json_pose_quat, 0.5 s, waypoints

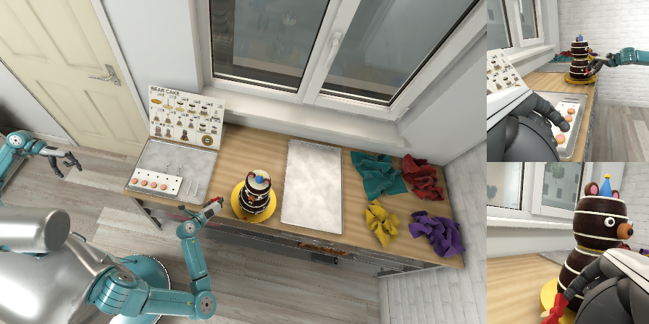R 558 -324 120, 64 21 -74, 60 -73 33, 25, tips 16 19 124, 15 74 125, 6 44 65. L 364 293 220, -37 -55 -75, -72 68 -14, 44, tips 15 -6 124, 15 -87 126, 6 -44 75. Base. Camera 195 -552 1263, 47 15 -87, 42 -91 7
{"right": {"position": [0.558, -0.324, 0.120], "rotation": [0.035, 0.856, 0.368, 0.361], "gripper": 0.025, "thumb": [0.016, 0.019, 0.124], "index": [0.015, 0.074, 0.125], "middle": [0.006, 0.044, 0.065]}, "left": {"position": [0.364, 0.293, 0.220], "rotation": [0.292, 0.346, -0.869, 0.198], "gripper": 0.044, "thumb": [0.015, -0.006, 0.124], "index": [0.015, -0.087, 0.126], "middle": [0.006, -0.044, 0.075]}, "base": [0.000, 0.000, 0.000]}

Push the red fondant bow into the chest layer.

{"right": {"position": [0.566, -0.447, 0.139], "rotation": [0.008, 0.842, 0.083, 0.533], "gripper": 0.009, "thumb": [0.016, 0.025, 0.123], "index": [0.016, 0.068, 0.124]}, "left": {"rotation": [0.292, 0.346, -0.869, 0.197], "thumb": [0.015, -0.006, 0.125], "index": [0.015, -0.087, 0.125]}}
